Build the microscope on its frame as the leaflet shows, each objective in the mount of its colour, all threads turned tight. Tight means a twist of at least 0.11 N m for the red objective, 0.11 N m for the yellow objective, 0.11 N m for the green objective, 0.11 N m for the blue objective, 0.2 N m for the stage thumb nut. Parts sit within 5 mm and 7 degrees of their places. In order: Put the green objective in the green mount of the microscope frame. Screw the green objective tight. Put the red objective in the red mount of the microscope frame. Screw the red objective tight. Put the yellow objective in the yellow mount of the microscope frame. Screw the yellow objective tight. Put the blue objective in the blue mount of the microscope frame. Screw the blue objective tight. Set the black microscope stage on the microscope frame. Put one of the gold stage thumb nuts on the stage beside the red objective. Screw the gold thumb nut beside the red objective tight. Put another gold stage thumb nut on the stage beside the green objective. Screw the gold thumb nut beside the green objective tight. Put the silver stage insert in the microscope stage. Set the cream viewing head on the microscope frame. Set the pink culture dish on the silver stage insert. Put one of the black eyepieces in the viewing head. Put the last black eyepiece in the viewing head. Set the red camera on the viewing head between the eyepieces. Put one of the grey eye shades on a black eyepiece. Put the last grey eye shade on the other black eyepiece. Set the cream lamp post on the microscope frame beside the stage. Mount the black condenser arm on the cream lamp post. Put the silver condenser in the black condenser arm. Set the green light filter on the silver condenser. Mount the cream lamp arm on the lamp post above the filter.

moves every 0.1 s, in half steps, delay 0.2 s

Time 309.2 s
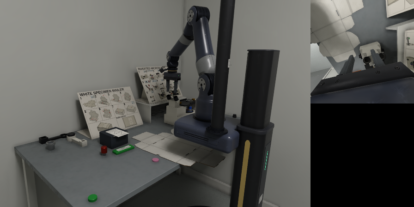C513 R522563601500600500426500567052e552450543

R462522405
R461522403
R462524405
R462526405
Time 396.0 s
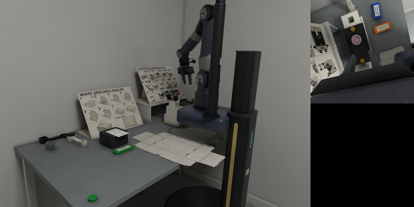C513 R560552649521595522573500432040e573444575

R568498581491502508500
R567500580493502507500
R568502578493500507500
R568504578491500508500
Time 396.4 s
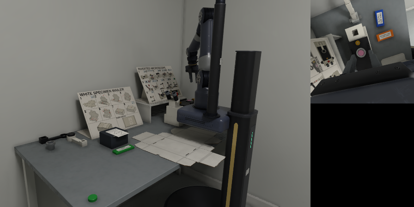C513 R575552667515598515573500431040e574445589

R568506578491502508500
R566508578493502507500
R566514578493500507500
R566520575491500508500
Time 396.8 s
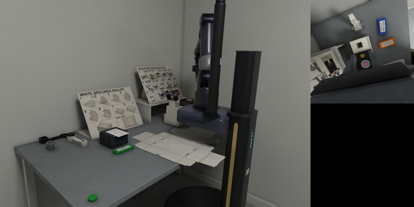C513 R590553684509599509572500431040e579451606

R564528574491502508500
R560536569494502508500
R546544553495500507500
R532548536496500504500
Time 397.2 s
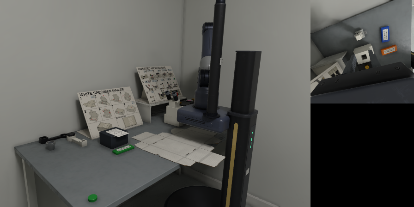C513 R603559700502600502572500430040e587463624

R515536516
R504520504
hold
R499502499
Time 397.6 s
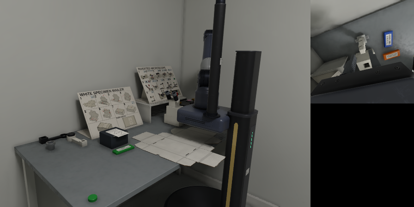C513 R608567705500600500572500430040e591470632

hold
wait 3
R499498496
hold
R499496496
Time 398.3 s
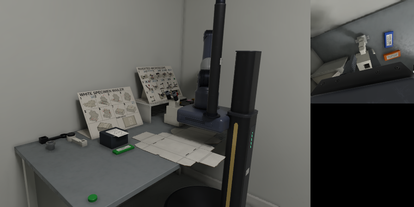C513 R608567705500600500572500430040e591470632

hold
hold
hold
hold
